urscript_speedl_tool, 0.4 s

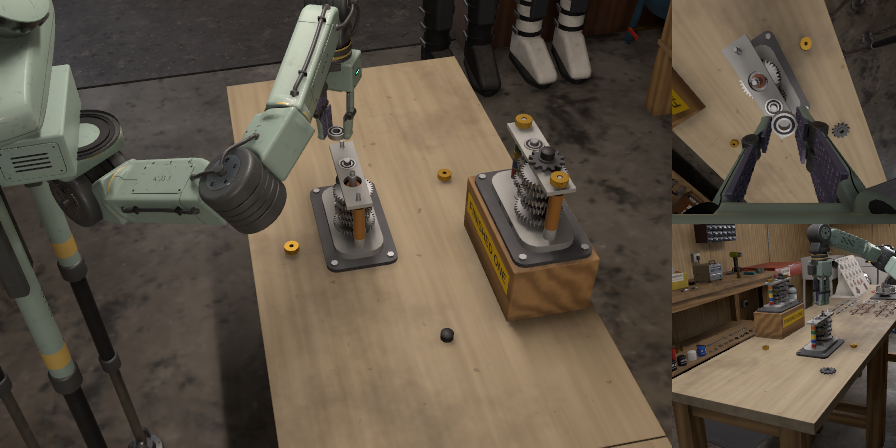R -35 843 1176, 0 100 0, -94 0 34, 30. Base. Camera 1054, -3 68 74, 100 4 0

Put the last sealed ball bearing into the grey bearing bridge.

speedl(in_tool([0.096, -0.090, 0.053, 0.00, 0.00, 0.00]), a=5)
rq_move(212)
set_base([0.000, 0.000, 0.000])
